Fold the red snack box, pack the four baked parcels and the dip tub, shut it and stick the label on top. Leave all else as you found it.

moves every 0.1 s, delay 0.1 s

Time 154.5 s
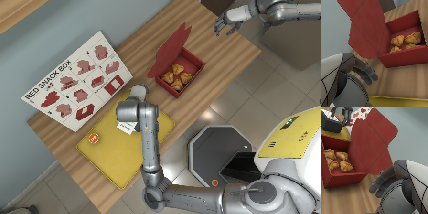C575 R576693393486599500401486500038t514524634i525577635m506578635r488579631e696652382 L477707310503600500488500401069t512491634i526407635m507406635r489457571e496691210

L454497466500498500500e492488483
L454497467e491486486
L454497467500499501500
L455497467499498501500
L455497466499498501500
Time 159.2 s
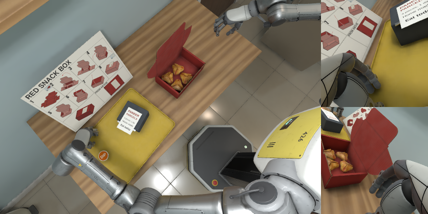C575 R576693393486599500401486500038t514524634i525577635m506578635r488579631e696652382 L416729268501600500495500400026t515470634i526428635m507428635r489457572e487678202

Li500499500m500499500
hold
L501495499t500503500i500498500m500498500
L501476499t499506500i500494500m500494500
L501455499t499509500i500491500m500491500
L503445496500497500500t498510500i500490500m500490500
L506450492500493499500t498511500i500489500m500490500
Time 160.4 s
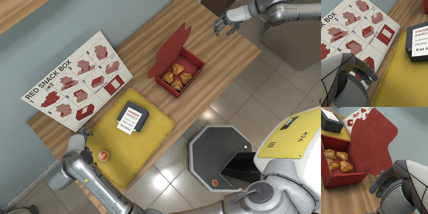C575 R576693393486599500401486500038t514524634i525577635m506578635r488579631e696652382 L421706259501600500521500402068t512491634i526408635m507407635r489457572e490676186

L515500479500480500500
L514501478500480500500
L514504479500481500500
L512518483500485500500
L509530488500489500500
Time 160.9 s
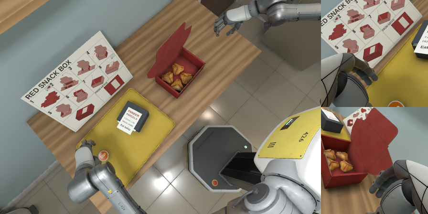C575 R576693393486599500401486500038t514524634i525577635m506578635r488579631e696652382 L428707249501600501554501416068t512492634i526407635m507407635r489457572e502683173

L505525493
L503510497500498500500
hold
hold
L501508500
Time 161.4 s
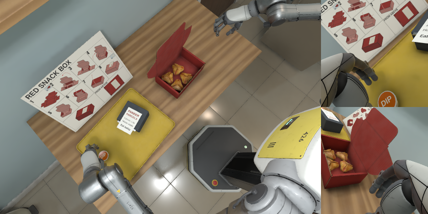C575 R576693393486599500401486500038t514524634i525577635m506578635r488579631e695652382 L429716246501600502560501420068t512492634i526407635m507407635r489457572e508688171

L500517500
L500522500
L501522499
L502522499
L502519499
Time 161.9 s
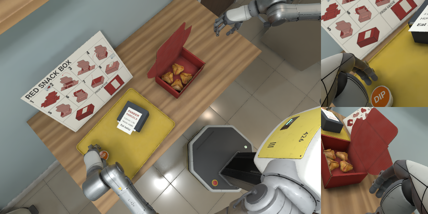C575 R576693393486599500401486500038t514524634i525577635m506578635r488579631e695652382 L429725246501600501560500420068t512492634i526407635m507407635r489457572e510691172

L501512499
hold
hold
Lt500498500i500502500m500502500
Lt501495500i500506500m500505500
Lt501492500i500509500m500508500
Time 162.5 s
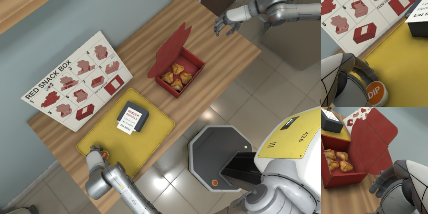C575 R576693393486599500401486500038t514524634i525577635m506578635r488579631e695652382 L430729246501600501560501420068t512491634i526408635m507407635r489457572e512693172

Lt502490500i500510500m500510500
Lt502490500i500511500m500511500
Lt502490500i500511500m500511500
Lt502490500i500504500m500505500
Lt500499500i499500500m500500499
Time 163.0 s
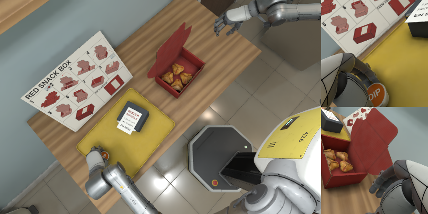C575 R576693393486599500401486500038t514524634i525577635m506578635r488579631e695652382 L430729246501600501560501420042t514479634i526422636m507421636r489457572e512693172

Lt500495498i499502499m500502498r500500498
Lt500491498i499505499m500505498r500500497
L500499500t501489498i500506499r500500497
Lt501489498i500506499m500506499r500500497
Lt501489498i500506499r500500497
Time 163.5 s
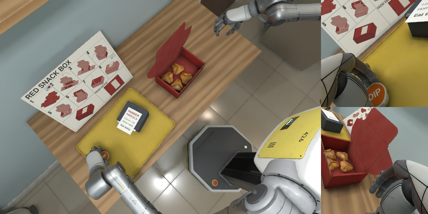C575 R576693393486599500401486500038t514524634i525577635m506578635r488579631e695652382 L429729246501600501560501420040t514479634i525422635m507422635r489457569e511693172

Lt500489498r500500497
Lt500489498r500500497
L501497499t500489498i499506499r500499497
L501489499t500489498r500499497
L501479500t500489498r500499497
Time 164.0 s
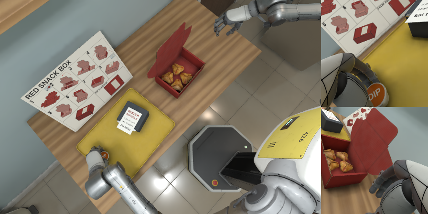C575 R576693393486599500401486500038t514524634i525577635m506578635r488579631e695652382 L429729246501600501560501420040t514478634i526422635m507422635r489456564e511693172

L501466500t500489498r500499498
L502457501t500489498e487487499
L507455506t500489498r500498499e487488501
L515460514t500489498
L525473527t500489498
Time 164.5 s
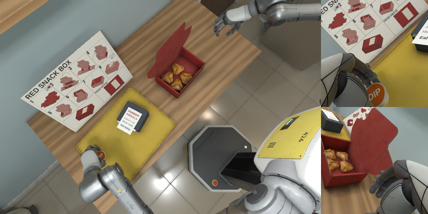C575 R576693393486599500401486500038t514524634i525577635m506578635r488579631e695652382 L430713247501600501560501420040t514478634i526423635m507422635r489454561e507688171

L534488537t500489498
L539498542500500499500t500489498
L540500543t500489498
L540500543t500489498
L540499543t500489498e501516531
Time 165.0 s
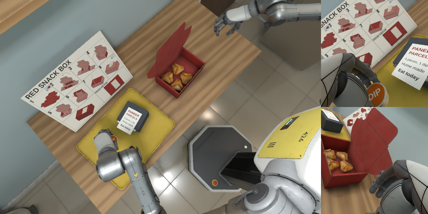C575 R576693393486599500401486500038t514524634i525577635m506578635r488579631e695652383 L447706266501600501560500420040t514478634i526423635m507422635r489453560e506691178

L540500542t500489498e501516534
L540500542t500489498
L540500543t500489498
L540499542501501499500t500489498
L539500542t500489498
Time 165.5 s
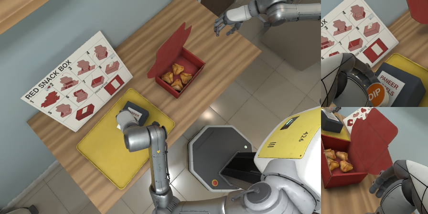C575 R576693393486599500401486500038t514524634i525577635m506578635r488579631e695652382 L467706288501600501560500420040t514478634i526423635m507422635r489453560e506699194

L539500542t500489498
L540500542t500489498
L540500542t500489498
L539500542t500489499
L539499542t500489499
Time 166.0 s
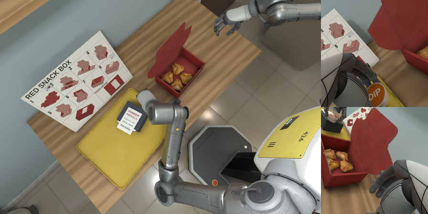C575 R576693393486599500401486500038t514524634i525577635m506578635r488579631e695652382 L488707310502600502560500420040t514478634i526423635m507422635r489453560e509704215

L539499541t500489498
L539500541t500489498
L539500541501500499500t500489498
L540499542t500489498
L540499542t500489498e515494543
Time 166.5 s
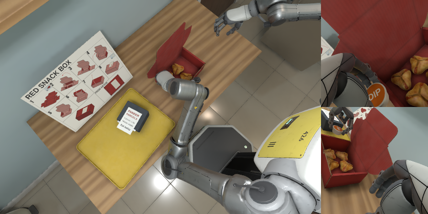C575 R576693393486599500401486500038t514524634i525577635m506578635r488579631e696652382 L508707333502600502560500420040t514478634i526423635m507422635r489453560e516706238

L539500541t500489498i499506499e502485539
L539500541t500489498e490475536
L538500541t500489498e485468537
L538499541t500489498e487464540
L536499538t500489498e491465539
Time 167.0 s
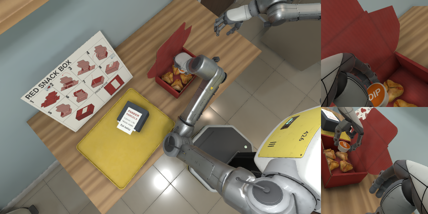C575 R576693393486599500401486500038t514524634i525577635m506578635r488579631e695652382 L529707355502600502560500420040t514479634i526423635m507422635r489453560e517697259

L523499523t500489498e496477525
L509499507t500489498e498490509
Lt500489498
Lt500489498
L499499498t500489498
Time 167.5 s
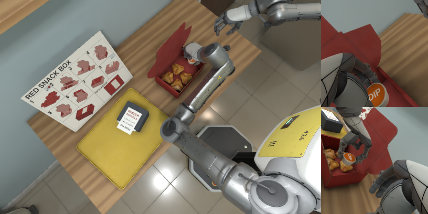C575 R576693393486599500401486500038t514524634i525577635m506578635r488579631e695652382 L539707366502600502560500420040t514479634i526423635m507422635r489453560e514687269

Lt500489498
L499499499t500489498
Lt500489498
Lt500489498
L499499498t500489498
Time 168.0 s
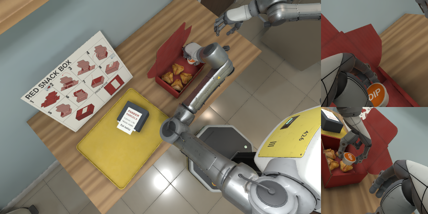C575 R577693393486599500401486500038t514524634i525577635m506578635r488579631e696652382 L539707366503600502560500420040t514479634i526423635m507422635r489453560e514687269

Lt500489498
Lt500489498
L501509498t500489498e496497499
L501527498500499500500t500489498e494499495
L500538498500498500500t500489498e498505492
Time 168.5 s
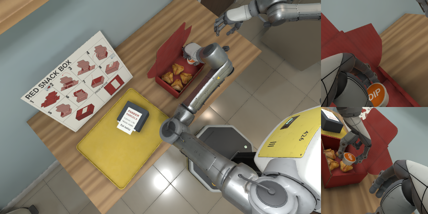C575 R577693393486599500401486500038t514524634i525577635m506578635r488579631e696652382 L539709366503600502560500420040t514479634i526423635m507422635r489453560e513687269

L500538498t500489498e504511492
L501533498t500489498e506512493
L501527498t500489498e506510494
L501519498t500494499i500503499m500503499e504507496
L500509499t500500501i500501500m500501500
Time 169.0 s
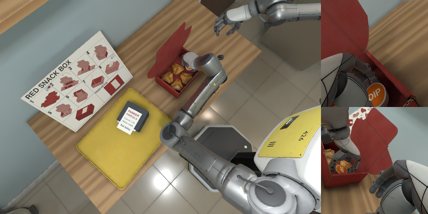C575 R576693393486599500401486500038t514524634i525577635m506578635r488579631e696652382 L539727365503600502561500421040t514479634i526423635m507422635r489453560e514691265

Lt500501500i500499500m500499500
hold
Lt500500499i500498500m500498500
Lt500501500
Lt499505500i500495500m500495500
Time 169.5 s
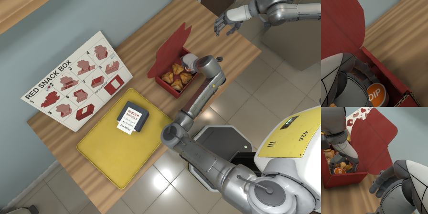C575 R576693393486599500401486500038t514524634i525577635m506578635r488579631e695652383 L539730366503600502561500421044t513481634i526421635m507421635r489453560e515692264

Lt499506500i500492500m500493500r500502505
Lt499504500r500503507
Lt500501500r500503507
Lm500499500r500501506
hold
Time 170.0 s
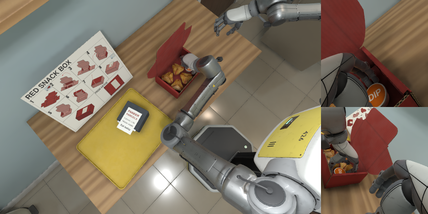C575 R576693393486599500401486500038t514524634i525577635m506578635r488579631e696652383 L539730366503600502561500421057t513486634i526413635m507413635r489456567e515692264

hold
Lr500500501
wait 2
R487483491501505503500 L500479498
R475467484501510505500 L499459498
R468458481502512507500 L497449495501500499500e490483509
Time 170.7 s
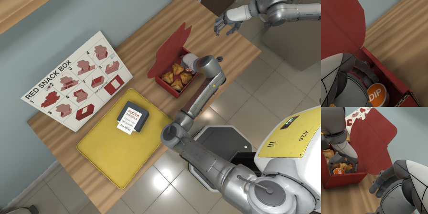C575 R575691392484599501401484502038t514524634i525577635m506578635r488579631e694653383 L539727365503600502561500421057t513486634i526413635m507413635r489456571e514691265

R467459481502512507500 L493452490502499498500t500498500i500502500m500502500e487485502
R468460480502512507500 L485462477506497496500t501495500i500505500m500505500e482496482
R468459480502512507500 L476472464510495493500m500505500e479508461
R467459480502513507500 L470480455512494491500t501496500i500505500m500505500e479515445
R466461479502513507500 L468484452512494490500t501496500i500505500m500505500
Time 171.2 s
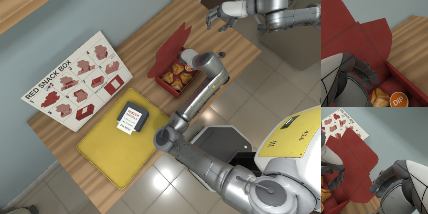C575 R558670384474596508407473523038t514524634i525577635m506578635r488579631e676660387 L533706358508599511564503424049t513482634i526417635m507417635r489456571e506688258

R463466479502513507500 L468487452512494491500i500505500
R460472480503514507500 L469487453512494491500t501496500
R455482481503515506500 L469487453513494491500t500497500i499502500m500502500e495509432
R451491481504516506500 L469487453513494490500t500500501i499500500m500501500e498506431
R448498481504516506500 L469488454513493490500t500499500e503504431
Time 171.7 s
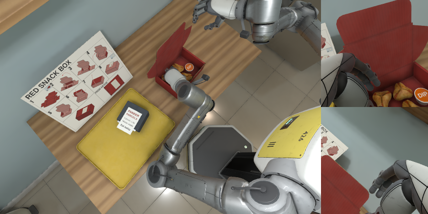C575 R537654375466592519419461544038t514524634i525577635m506578635r488579631e643663389 L518698335522591534573508432038t514477634i526423635m507423635r489456571e501696225

R452502482504515505500 L469487456513493490500m500499500
R470502488503509503500 L469487466513492491500t500499500i501500500
L470486479512490491500
R501501502 L473486495511488491500
R503501503 L474486507511487491500
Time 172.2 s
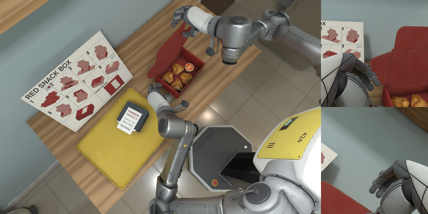C575 R518654368464588530432453557038t514524634i525577635m506578635r488579631e618665382 L501691317530576557583508445037t514476634i526423635m507422635r489456571e504697196

L474488515510487492500
L473488519510486492500
L474487521510486492500
L477487521509486492500
L487491514506491495500e504505522
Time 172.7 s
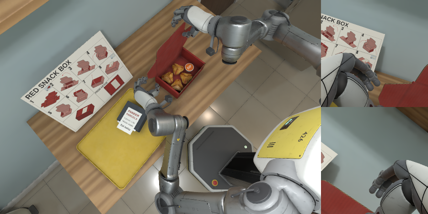C575 R518654369464588530432453557038t514524634i525577635m506578635r488579631e618665382 L486684325526560576594502466037t514476635i526423635m507422635r489456571e510704204

L496496506e501501509
hold
hold
hold
hold
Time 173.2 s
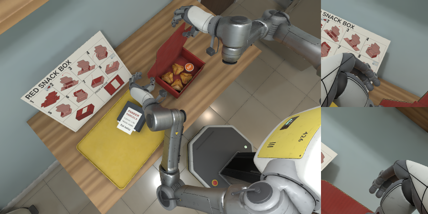C575 R518654369464588530432453557038t514524634i525577635m506578635r488579631e618665382 L483682329522554581597499474037t514476635i526423635m507422635r489456571e511705209

R502499501 L502500501
R503498501 L503499501
hold
R502499499
hold
hold
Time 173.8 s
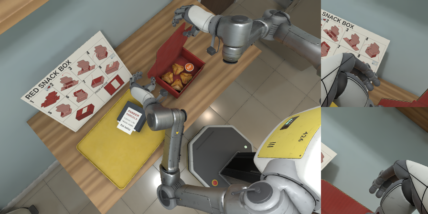C575 R519654369464588530432453557038t514524634i525577635m506578635r488579631e619665382 L483682329522554581597499474037t514476635i526423635m507422635r489456571e511705210

R498509503 L504506508
R494519505 L507512517500500501500
R493526507 L509515523
R493524507e506510497 L508514522
R496515504 L506509513
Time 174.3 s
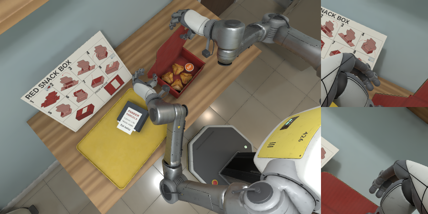C575 R516662371465589530432453557038t514524634i525577635m506578635r488579631e620669381 L485687336522555581596500474037t514476635i526423635m507422635r489456571e514708214

hold
hold
Rt500503500i500499500m500499500r500499500 Lt501497500i500502500m500502500
Rt501506500i500496500m500496500r500495500 Lt501494500i500505500m500505500
Lt501494500m500505500
